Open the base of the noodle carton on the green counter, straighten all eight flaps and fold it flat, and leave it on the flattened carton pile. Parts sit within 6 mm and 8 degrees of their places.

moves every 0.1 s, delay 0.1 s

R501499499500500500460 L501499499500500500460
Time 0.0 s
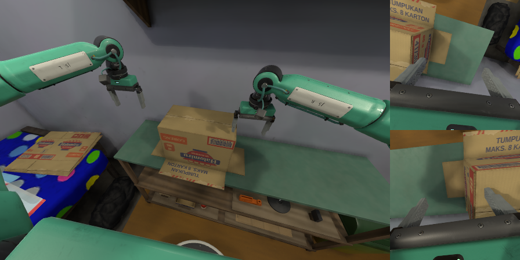C543 R555594350500600500401500515110e630553298 L427579375500600500401500515110e365537307

R500496498498503503460 L501499498497497498460
R498492497495508508460 L502498497492492495460
R498490497492511511460 L503498496489489492460
R498489497491512512460 L503498496489489491460
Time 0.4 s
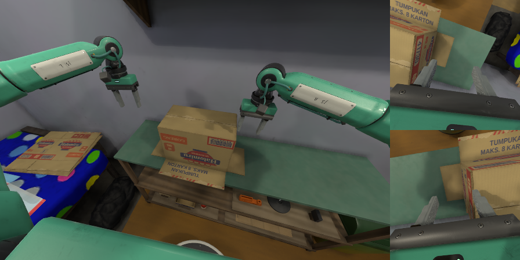C543 R554592350492600495403494523055e631553298 L428579375505600492400506507058e366538307

R497489497492512512471 L503499496489489492468
R497488497492511512500 L503498496488488492500
R498491498494508508500 L503498497491491494500
R500496499497504504500
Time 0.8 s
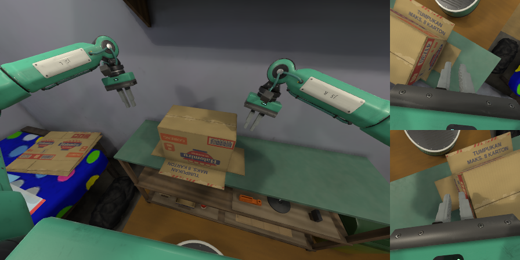C543 R553587349474595485411482541015e633556296 L429579374520595478402518488015e366540309

hold
hold
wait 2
R500499498 L500499498
L501498497
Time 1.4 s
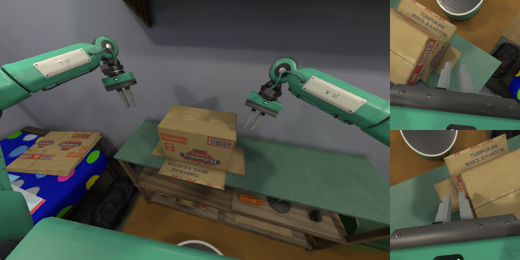C543 R553587349472595484412481543015e634557296 L429579373521595477403519486015e366540309

R501499497
R501499498
hold
hold
B500501499
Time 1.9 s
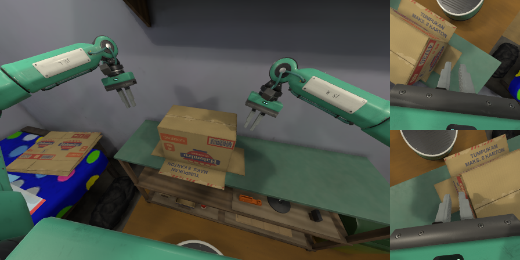C543 R553587349472595484412480543015e634557295 L429579373521595477403519486015e366540309

B502510496
B505525490
B507539484
B509549480
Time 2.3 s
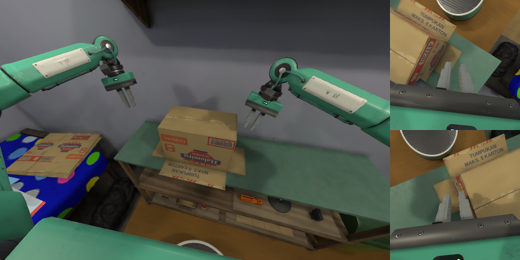C543 R552587349471594485412480543015e632557296 L428578373521595477403518486015e364540310

B510552479
B509548480
B507538484
B504525490
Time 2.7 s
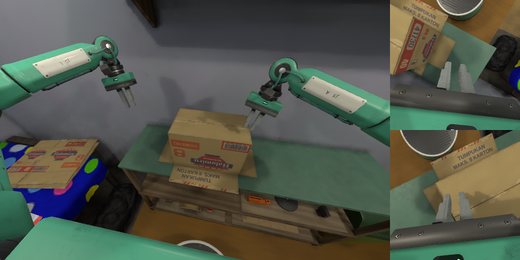C543 R553587349472595484412481543015e635557295 L429579373522595477403519486015e368540308

hold
hold
hold
R500499499
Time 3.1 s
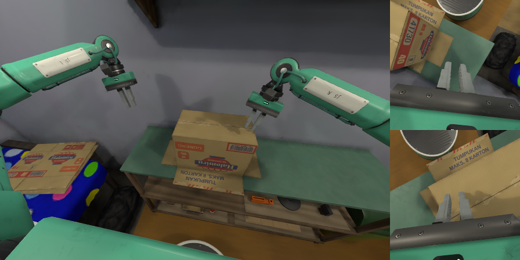C543 R554587349472595484412481543015e635557295 L430579373521595477403519486015e367540309

hold
hold
hold
hold
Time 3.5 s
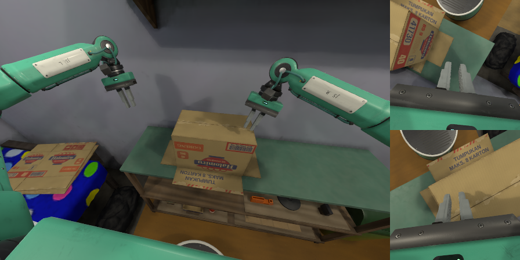C543 R553587349472595484412481543015e634557295 L429579373522595477403519486015e366540308

hold
hold
R507499501496504505485 L507503499495496497484
R515498502493508510500 L514508499490492493500
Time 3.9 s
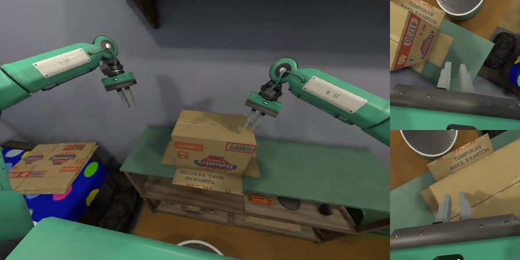C543 R553587349472595484412481543015e634557295 L429579373521595477403519486015e366540309

R519498503492510512500 L518510499488490492500
R519498503491510512500 L518508499488490492500
R517497503491510512500 L517508499488490491500
R517498503491510512500 L516508499488490491500
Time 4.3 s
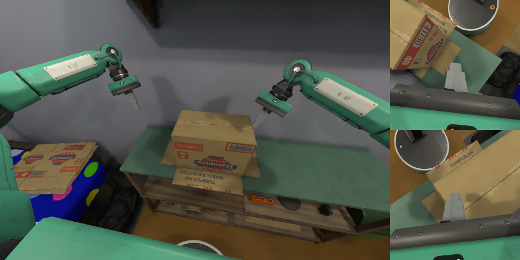C543 R560586351454586478422473557000e638561290 L435583373536587466408525470000e368543312

R517497503491510511500 L516508500488490492500
R518497503492510511500 L516508500488490492500
R518498504492510512500 L516508500488490491500
R518497504491510512500 L516508500488490491500
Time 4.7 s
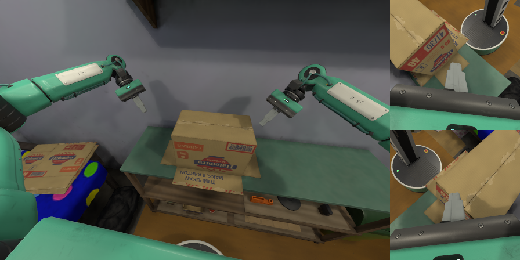C543 R567585353437574476437470571000e643566285 L442587374552574457418529451000e370548314

R517498504491510512500 L516508500488490492500
R517500504492510512500 L516508501489490492500e504511505
R517502504492510511500 L516507501489490492500e504511505
R516504504491510511500 L516506501488490491500e503511503
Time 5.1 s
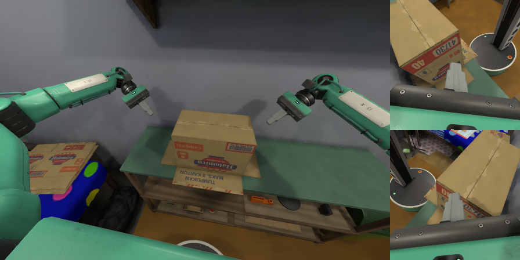C543 R575585355421558478454470584000e646571280 L449591375567559455430529434000e370554316

R513508504491510512500 L516507501488490491500e502514502
R510512504491510512500 L516507502488490492500e503515503
R505514502492510512500 L516507502488490492500e503515503
R499516501492510512500e502516491 L516506502488489491500
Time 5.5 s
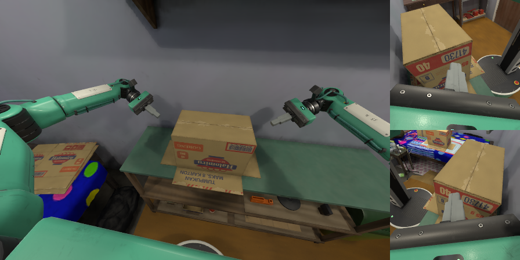C543 R581589357410540484473476593000e648576275 L457594376580541457445524420000e371559316

R494516502491510511500e500515494 L516505502488489491500
R491514504491510511500e499515494 L516504503488490492500
R488511506492510512500 L517503503488490492500
R485508508492510512500 L518502502488490491500
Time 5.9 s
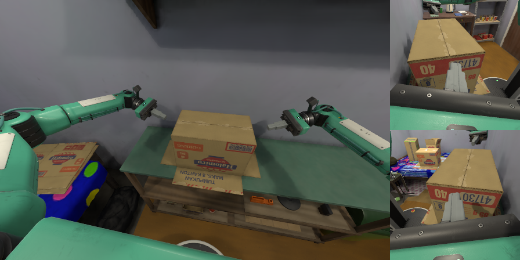C543 R579595359403523494491486599000e649583271 L464597378591523464461514409000e371565316

R482504509491510512500 L517502502488490491500
R482502508492509511500 L516501502489491492500
R486501506495506507500 L513500501494494495500
R491500503 L508501500
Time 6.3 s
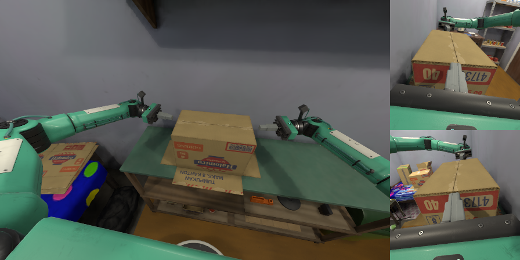C543 R572598363400505507506498600000e648590269 L472598379597505476476501403000e371571315

L504500499
R499500499 L501499499500500500500
hold
hold
hold
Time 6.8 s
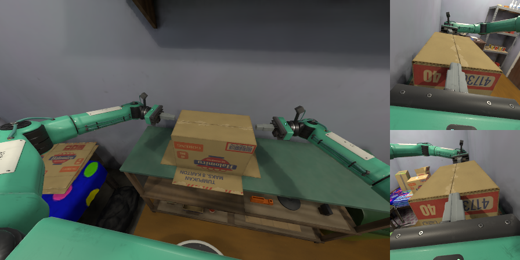C543 R570599364400503508508500600000e647591269 L474599379597503478478500403000e371572316

L500499499
hold
R499499499
L499499499
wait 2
R500499499 L500499499
R498497499 L503498497
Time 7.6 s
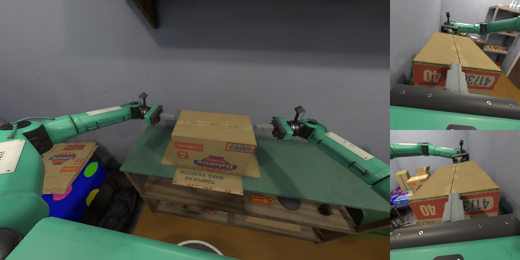C543 R569599364400503508508500600000e647591270 L474599379597503478478500403000e371572316

R493493499500499500500 L507496494499499500500
R491493499 L508496493
R493496499 L506498496
R496499499 L504500498
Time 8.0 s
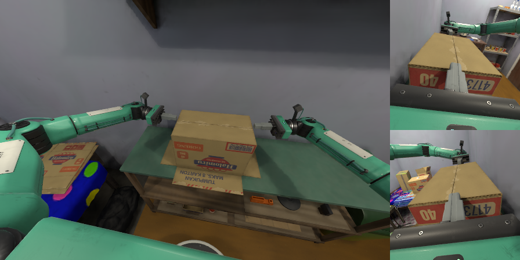C543 R567597364400503508508500600000e646591271 L476598378598503478478499402000e371572316

R498500499
R498500499 L502500499
R497499499 L503500498
R497499499 L503499498
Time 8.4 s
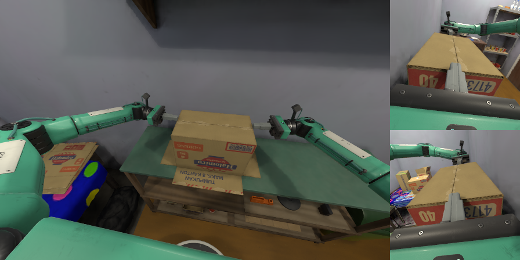C543 R566597365400503508508500600000e646591271 L477598378598503478478499402000e371572316

hold
R497497499 L502497498
R497494499 L502494498
R497488500 L503488499500500500500
R498481502 L503481501
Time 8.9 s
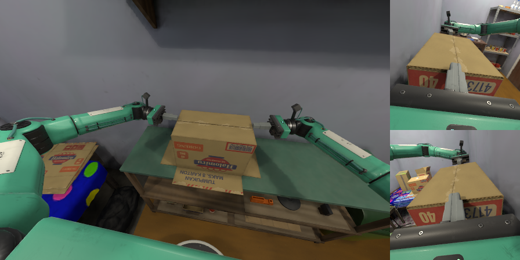C543 R566596365400503508508501600000e646591271 L477597378598503479479499402000e371572316

R498477505 L504477504e505489506
R499476508 L504476506
R499477511e495489515 L505477510
R499479513 L505479513
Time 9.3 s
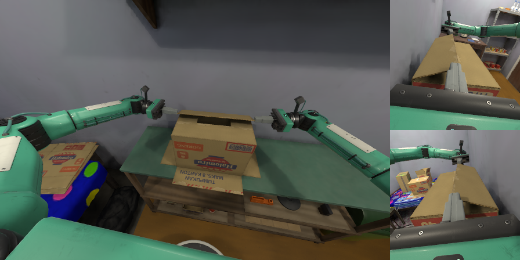C543 R566588367400504508508501600000e646588273 L478589380598504479479499402000e371568317

R499483511 L505483510
R498490506 L504490505
R501496500 L499497499
R507500494 L491500496
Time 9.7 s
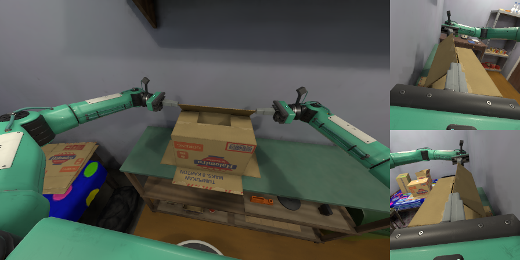C543 R567582372400504508508501600000e644584277 L479583385598504479479499402000e374566319

R509508487501502500500 L487508491500498500500
R504519479501506500500 L490519482500494500500
R499527473500508500500 L494527474500492500500
R497528472500509500500 L495528471500491500500e479508477
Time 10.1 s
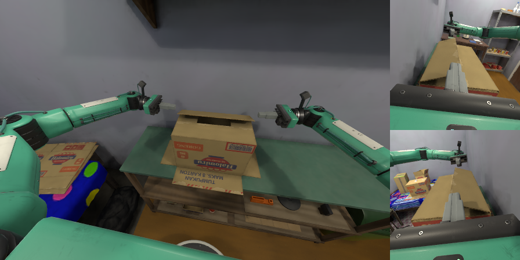C543 R569586367401503512512500599000e648586270 L475587381598503483483499401000e369567314

R497523479500507500500 L496523478500493500500
R498515490 L499515490
R498507498500501500500 L502508499500499500500
R499503501
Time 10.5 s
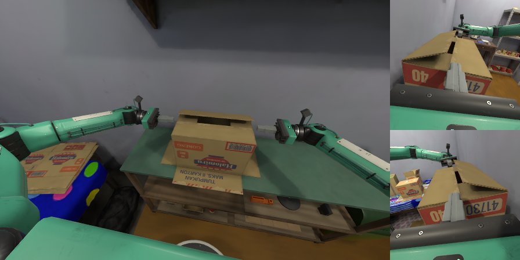C543 R568596359402504521521500598000e652589260 L474597373600503492492499400000e363570308

hold
L499498497
hold
hold
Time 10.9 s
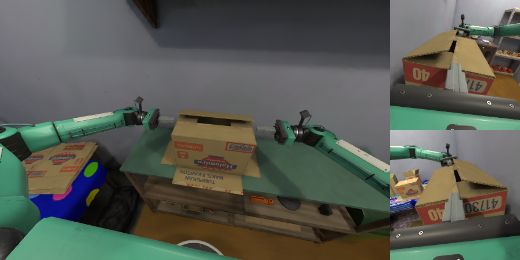C543 R568597359402504522522500598000e652589260 L474598373600503493493499400000e362571307

R497499500 L503500499501500500500
R494498501 L505500499
R494498500 L505499498
R495499499 L504499498
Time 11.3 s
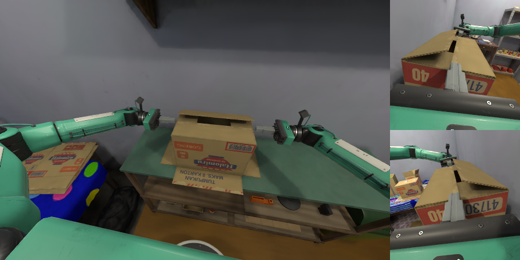C543 R567596359402504522522500598000e652590260 L475598373600503493493500400000e363571307

R497500499 L503500498
R498501499 L502500499
R498500499 L502500499
R497499499 L503499499
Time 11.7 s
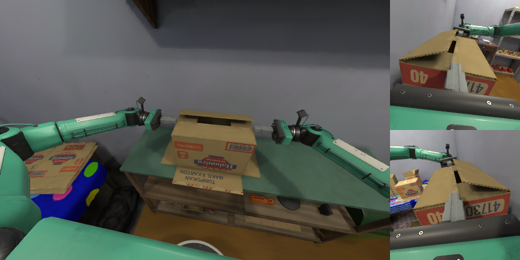C543 R565597360402504522522500598000e651590261 L476598373600503493493500400000e363571308

R497499499
hold
R497496499 L502496498
R497491499 L502491497
R497484497e501493503 L502484496
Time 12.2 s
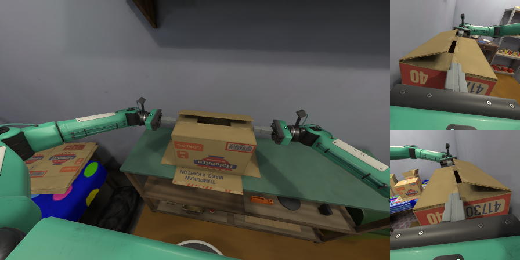C543 R565596360402504522522500598000e651590261 L477598373600504493493500400000e363571308

R497479495e503490501 L502479494
R496476491e504490498 L501476490
R496476488e504491496 L501476487
R496477485e504491495 L500477484
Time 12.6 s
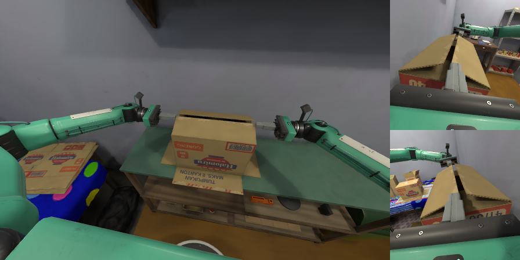C543 R564589358402504522522500598000e653586260 L476590371600504493493500400000e361568306

R495480484 L500480483
R496487489 L500487487
R498494495 L500494494
R505499500 L495500501
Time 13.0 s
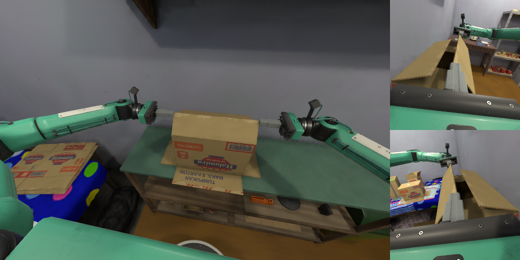C543 R564581353402504522522500598000e655582256 L476583366600504493493500400000e358565302

R512504503 L490504506500501500500
R511513509500498500500 L493513511500502500500
R506522515500496500500 L500522517500504500500e516506520
R503528520500495500500 L503527521500505500500
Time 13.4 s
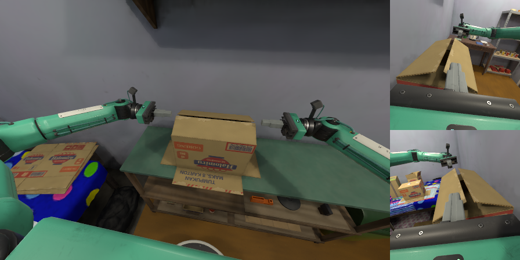C543 R567584355402504520520500598000e655584257 L473585369600504491491500400000e359566303

R503527519500496500500 L503526519500504500500
R501518510500498500500 L502518510500502500500
R500508501 L500508501
hold
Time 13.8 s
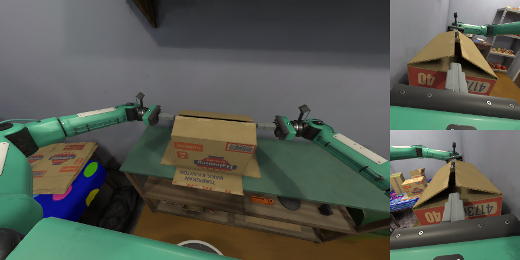C543 R568595361401503515515500599000e650589264 L474596375599503486486499401000e366570310

L500500498
hold
L500500500
hold
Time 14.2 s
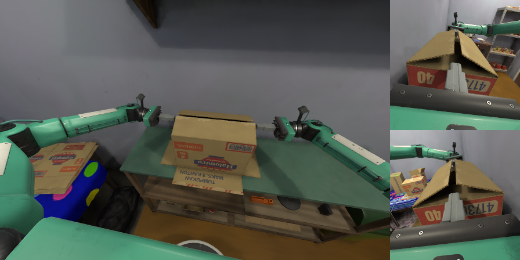C543 R568595362401504515515500599000e650589265 L474597376599504486486500401000e366570311

hold
hold
hold
hold
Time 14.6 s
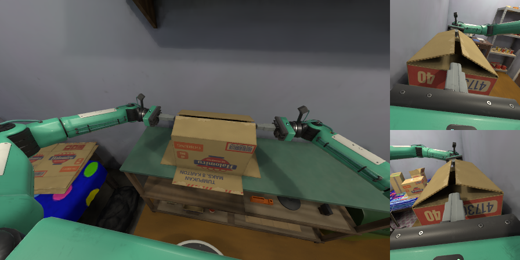C543 R568595362401504515515500599000e650589265 L474597376599504486486500401000e366570311

R492499499 L507499497
R485498499 L514499496500501500500
R482499499e496500507 L516499496
R484497501e496499508 L515497495
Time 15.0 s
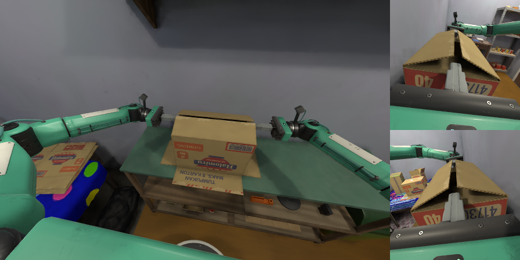C543 R564595362401504515515500599000e649590266 L478597375599504485485500401000e367571312

R490487507e496497510 L509486489
R498477513e495493515 L501475482
R502472518 L496471478
R503473520 L495472475
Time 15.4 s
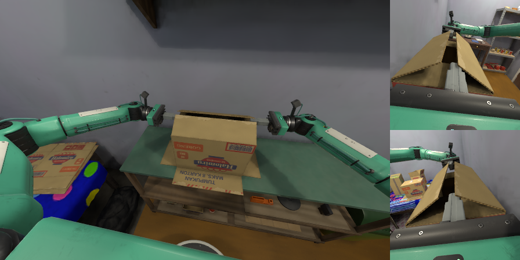C543 R561589366401504515515500599000e648588270 L481590370599504485485500401000e366569311

R503476523 L495475473
R504479525500501500500 L495478471
R505483527 L495484469e486493482
R505487528 L494490466e486493481
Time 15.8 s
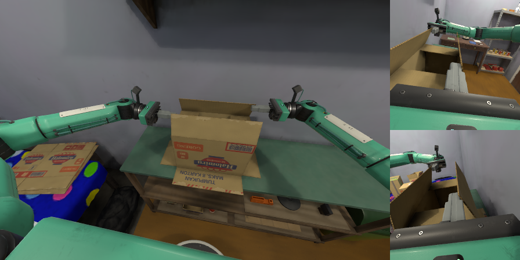C543 R563580377401504515515500599000e644584278 L479580358599504485485500401000e359565303

R505493530 L494496464
R505498529 L494501467
R503499518 L496501479
R500499503500500499500 L497501494
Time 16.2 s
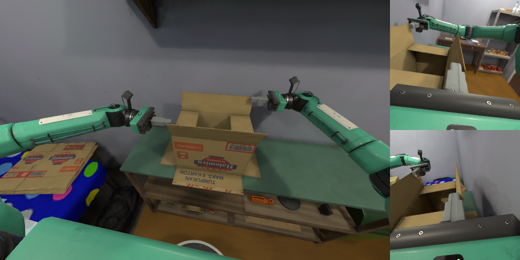C543 R565577390401503515515500599000e636582289 L477579345599504485485500401000e353563293

R497498482499500493500e512488490 L491502508
R494498466498501486500 L482505517
R492497458498501483500 L479508520500501499500
R490497457497500482500 L480512521
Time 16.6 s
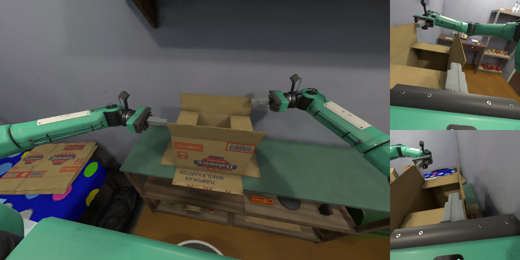C543 R563577381403517516516500599000e641577285 L471581349599503485485500401000e352563292

R484498462497499482500 L486517521
R477498468497499482500 L492523520
R470499479497500482500 L498526517500500499500e510508515
R464500489497500482500 L501528515e511507516
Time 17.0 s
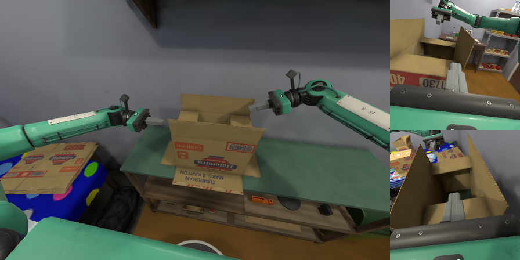C543 R555576366411543514516500599000e648566278 L465590358599502484484500401000e354566295

R461502497497499482500 L502529513
R461503502497500482500e475468532 L503530513
R462504504497500482500e470466533 L503529513
R463507504498500482500 L503529513500499500500
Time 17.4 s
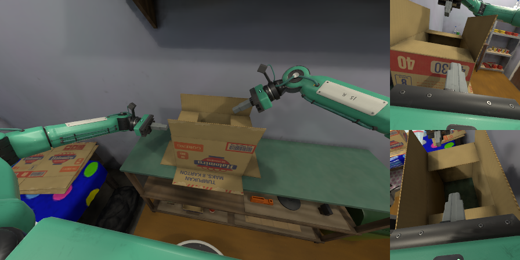C543 R538577366426566512516500599000e641553288 L466603364599501484484500401000e359570302

R464511505498500482500 L504529512500499499500
R465515504497500483500 L504528512
R467520504497500483500 L504529513
R470523504498500482500 L504529513e519514516
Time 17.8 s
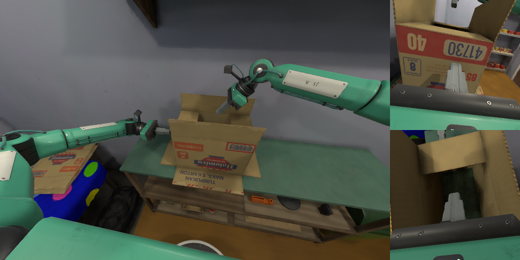C543 R522583368446584508515500599000e625541301 L468615371599500485485500401000e364577307

R472525504498500482500 L504528513e520514516
R474523503498500484500 L504526511500500499500e519515513
R484515501499500490500 L503517506
hold
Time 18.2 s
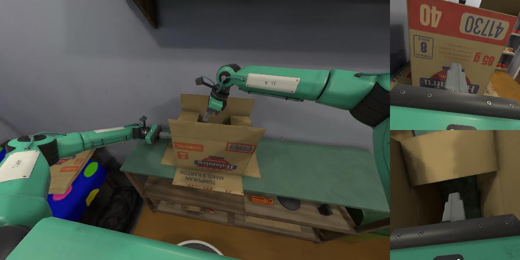C543 R510594370468595505515500599000e605535312 L469628376599499484484500401000e372584313

hold
hold
R501499499500500500500 L500499499
hold
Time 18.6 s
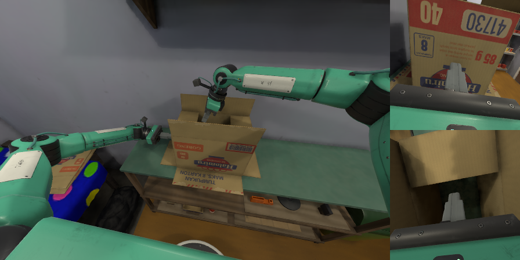C543 R510595370469595505515500599000e602534313 L469628376599499484484500401000e373585314

L500500500
L501500500
hold
hold
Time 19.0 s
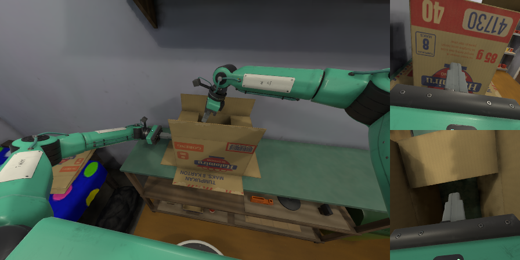C543 R510595370469595505515500599000e602534313 L469629377599499484484500401000e373585314

hold
R494512500 L500499499500500500540
R488525501 L501499499500500501540
R486530501 L501499500500500501540
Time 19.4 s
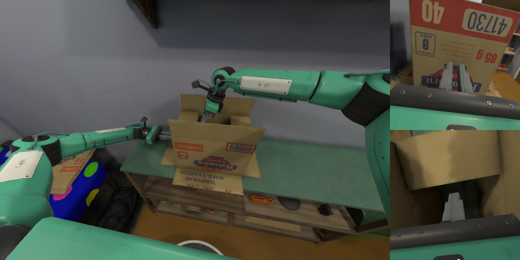C543 R508599370470595505515500599000e601535314 L469629377599500485485500401021e373585314

R487527501500499500500 L501499499501500500540
R490514501 L502499498501500500540
R493498499 L502499499500500500539
R497485499
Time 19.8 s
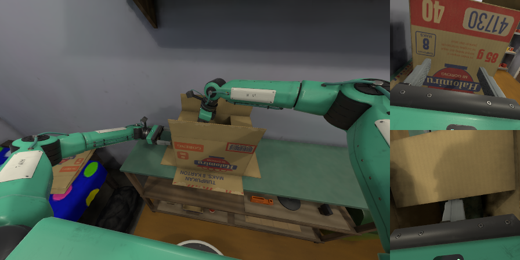C543 R502607371470595504514500599000e596541317 L469629377599500484484500401101e373585314

R499479499
R498473499
R494468500e491484499 L502500499
R487465501
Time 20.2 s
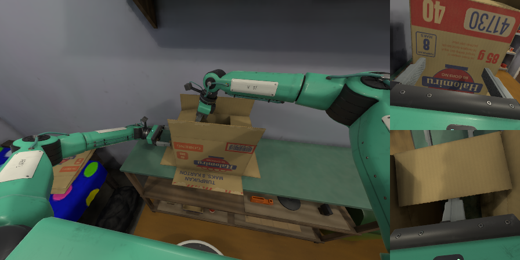C543 R501598371469595504514500599000e595537317 L469629377599500484484500401110e373585314

R479466502
R472471502
R467476504 L501499499
R467483504
